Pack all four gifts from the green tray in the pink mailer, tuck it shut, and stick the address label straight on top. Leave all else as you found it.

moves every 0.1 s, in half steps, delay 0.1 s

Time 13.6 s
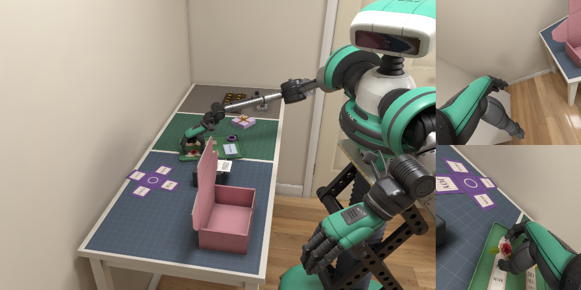C531 R468718600500600500400500508048t515515625i524578625m506578625r490540566l479539560e574653613 L555642380500600499599500515096t515512623i521394624m504394625r487393622l472396602e635655395

Ri500495500
Rt500505500i500495500m500495500
Rt500505500i500495500m500496500
R500500500t500505500i500495500m500496500
Rt500505500i500499500m500495500
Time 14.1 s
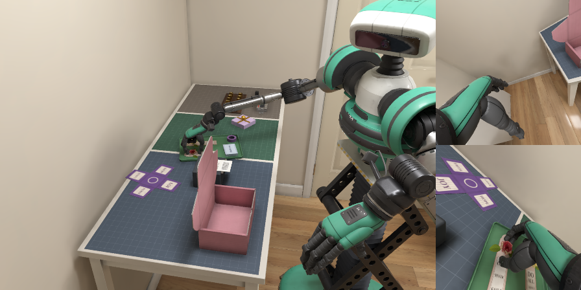C531 R468718600500600500400500508033t515523625i524571626m506571625r490540566l479539560e574653614 L555642380500600499599500515096t515512623i521394624m504394625r487393622l472396602e635655395

Rt500505500i500501500m500495500
Rt500506500m500498500
Rt500504499i500497500r500500499l500500499
Rt500508497i500494499m500497498r500500497l500500498
Rt500508497m500495498l501500497
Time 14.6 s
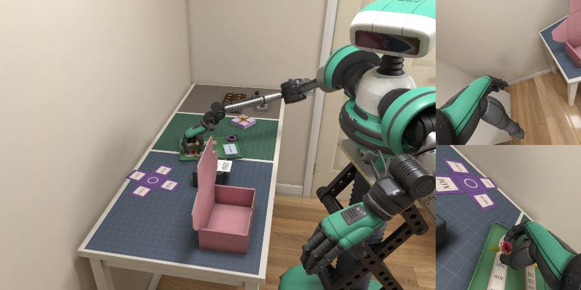C531 R468718600500600500400500508027t515527625i524569626m506569625r490540565l478539559e574653614 L555642380500600499599500515096t515512623i521394624m504394625r487393622l472396602e635655395

R500498500t501509498i499495499m500494498r500500497
R500488500m500495499r500500497l501501497
R500474500r500500497
R500452500r500500497l500500498
R505432496500498500500t500509498r500500497l500500498
